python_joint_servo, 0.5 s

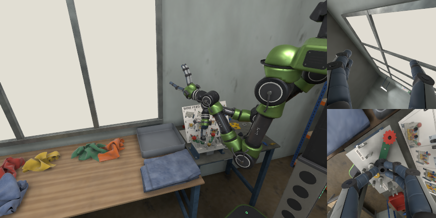R joints -31 27 73 38 -106 84, 507 104 144, 2 -3 -100, 71 -71 4, 12, tips 0 -15 145, 12 14 146, -12 15 146. L joints 13 0 144 1 -55 0, 560 326 630, 77 16 62, 60 13 -79, 126, tips 0 75 145, 12 -74 147, -12 -74 147. Torso joints 729. Base. Camera -204 973 924, 73 -52 -45, -58 -81 -1
right.servo_j([-0.537, 0.465, 1.267, 0.668, -1.848, 1.474])
right.gripper.move(0.012)
right.move_thumb(0.000, -0.015, 0.145)
right.move_index(0.012, 0.014, 0.146)
right.move_middle(-0.012, 0.015, 0.146)
left.servo_j([0.219, -0.005, 2.513, 0.012, -0.968, -0.008])
left.gripper.move(0.126)
left.move_thumb(0.000, 0.075, 0.145)
left.move_index(0.012, -0.074, 0.147)
left.move_middle(-0.012, -0.074, 0.147)
torso.move(0.729)
base.move(0.000, 0.000, 0.000)

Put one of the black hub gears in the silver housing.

right.servo_j([-0.538, 0.465, 1.251, 0.665, -1.835, 1.464])
right.gripper.move(0.000)
right.move_thumb(0.000, -0.005, 0.141)
right.move_index(0.012, 0.006, 0.143)
right.move_middle(-0.012, 0.005, 0.143)
